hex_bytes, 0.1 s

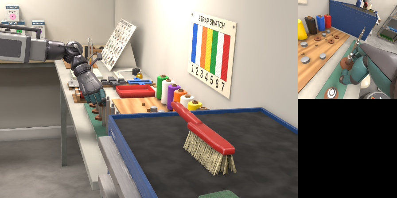R -147 489 1544, 37 92 13, 35 0 -94, 18, tips 17 21 105, 17 75 105, 7 33 75, -8 30 68, -17 31 61. Base. Camera 589, 1 28 96, 100 -4 0

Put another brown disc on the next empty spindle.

7A98008BE800800800F8E800800800800800800800800800800800800800800800800800800
